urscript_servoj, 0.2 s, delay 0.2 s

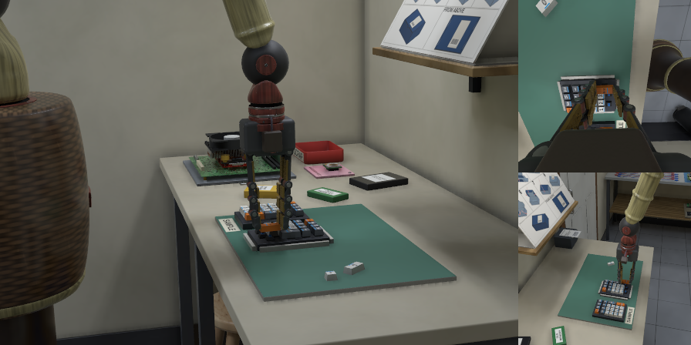R joints 13 28 40 95 0 17 79, 514 -108 67, 0 0 -100, -100 4 0, 34. Torso joints 373. Base. Camera 131 -1502 483, 25 94 -23, 96 -26 -3
servoj([0.2212, 0.4884, 0.6901, 1.6613, 0.0034, 0.2964, 1.3859])
rq_move(189)
set_torso([0.373])
set_base([0.000, 0.000, 0.0000])

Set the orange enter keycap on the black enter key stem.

servoj([0.2204, 0.4927, 0.6915, 1.6590, 0.0020, 0.2939, 1.3933])
rq_move(193)
